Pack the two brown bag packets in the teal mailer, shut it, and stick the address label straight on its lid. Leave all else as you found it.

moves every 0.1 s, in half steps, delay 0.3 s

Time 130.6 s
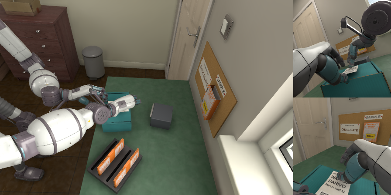C546 R488682413510577563593469522032t520533653i529586654m506586655e383617293 L453678411576564506440574471025t522465654i530420654m505419654e325682490

Rt491492501
Rt492491501
R502516498 L502496514
R502512500498498498500 L498488536
R502506504498496498500t492491501 L497476566502502500500e489486562
R502502506t492491501 L495468590504506502500e489476590
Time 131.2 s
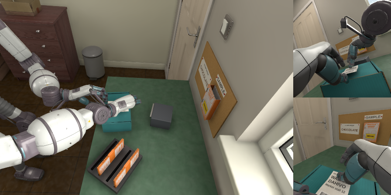C546 R488682413510577563593469522033t520532653i529586654m506586655e383618293 L453679411576564506440574471025t522465654i530420654m505419654e325682490

R500492506498496502500 L501460604506512508500e495462616
R500478504498494506500t495493500 L507460606512520514500e507444636
R482472498498492508500t498494500 L515456604516526516500e521422652
R448486491496492510500t505503500 L515458602516530516500e524402658
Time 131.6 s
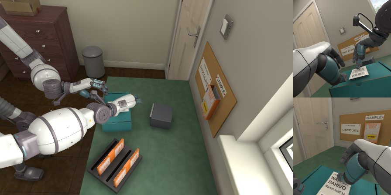C546 R488681414510577563592469524036t518529653i529586654m506586655e384615293 L452674423576565505439574473025t522465654i530420654m505419654e323679502

R416506483496492512500t507507500 L513462590514528516500e521398640
R404508483496492512500t506507500 L507468570512522514500e517410608
R426516487498494510500 L504480544508514508500e511438568
R462540492 L502494520
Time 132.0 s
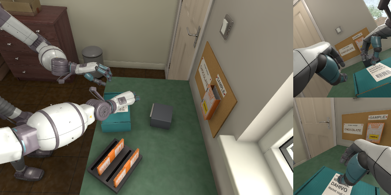C546 R484677413503578562592474528041t515524654i529586654m506586655e387604290 L455666444570572500428569491025t521465654i530420654m505419654e326665531

R492542500
R502524502
R502496500
R498472500e504478494
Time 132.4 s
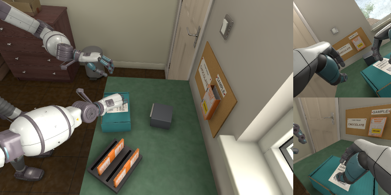C546 R469681410496579561593480532035t521530654i529586654m506586655e382603284 L455661454565576497424565504025t521465654i530420654m505419654e328651547

R504462514
R514476536
R512512544 L500502500500500502500
R510536528
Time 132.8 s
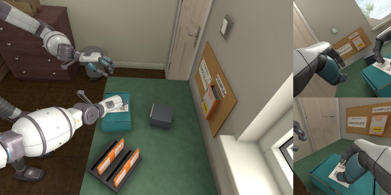C546 R468681411495579561593481532034t522531654i529586654m506586654e383602284 L455661454565576497424565504025t521465654i530420654m505419654e328652547

R506540506
R500522498
R498496496
R498472498
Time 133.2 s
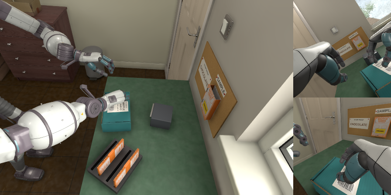C546 R471681417495579561593481532034t521531654i529586654m506586654e386604289 L455661454564577497423564504025t521465654i530420654m505419654e329651547

R502462486
R506476464
R505496446
R507504440
